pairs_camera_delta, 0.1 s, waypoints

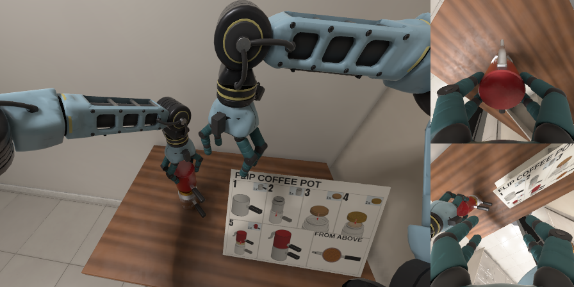R 32 24 370, 0 72 69, 78 44 -46, 76, tips 19 -46 131, 19 46 131, -19 46 131, -19 -46 131. L -103 89 570, 0 72 69, 79 -42 44, 55, tips 19 35 130, 19 -36 131, -19 -36 131, -19 36 131. Base. Camera 663, 0 -73 -69

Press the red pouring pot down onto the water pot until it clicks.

R: position x=+0 y=+0 z=+0 rotation rx=-0.1 ry=+0.1 rz=+0.3 grip=-1 thumb thumb_x=+0 thumb_y=+0 thumb_z=+0 index index_x=+0 index_y=+0 index_z=+0 middle middle_x=+0 middle_y=+0 middle_z=+0 ring ring_x=+0 ring_y=-1 ring_z=+0 | L: position x=-1 y=+14 z=+13 rotation rx=-0.1 ry=+0.1 rz=-0.5 grip=-15 thumb thumb_x=-1 thumb_y=-20 thumb_z=-4 index index_x=+0 index_y=+32 index_z=-9 middle middle_x=+0 middle_y=+32 middle_z=-9 ring ring_x=+0 ring_y=-31 ring_z=-9 | base forward=+0 left=+0 turn_left=+0.1
